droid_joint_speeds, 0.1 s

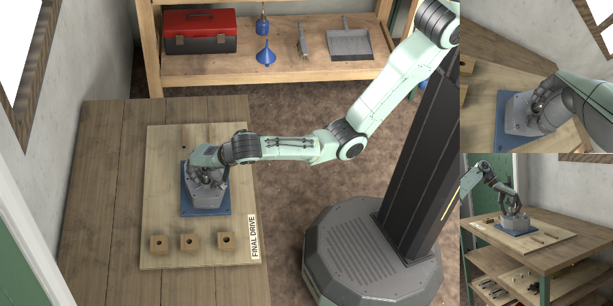R joints -3 29 88 -35 -97 46, 703 -74 101, -5 -7 -100, 58 -82 3, 35, tips 21 29 148, 31 83 150, 7 83 149, -14 51 67. Torso joints 689. Camera 1005 838 1371, -24 -59 -77, -93 38 0

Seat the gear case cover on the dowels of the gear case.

[0.00, 0.13, 0.24, -0.03, -0.31, -0.21, 0.68, 0.000, 0.000, 0.000, 0.000, 0.000, 0.000, 0.000, 0.000, 0.000, 0.000, -0.007, 0.027, 0.001]
